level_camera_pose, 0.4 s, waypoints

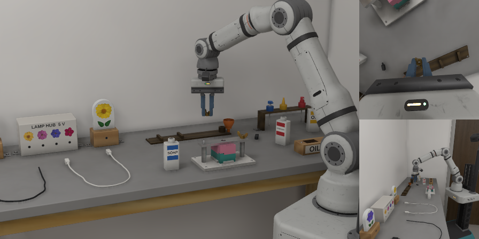R 93 493 1835, 0 100 0, -100 0 2, 15. Base. Camera 613, 0 27 96, 100 1 0
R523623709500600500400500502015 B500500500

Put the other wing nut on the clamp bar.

R519620672500600499400500501000
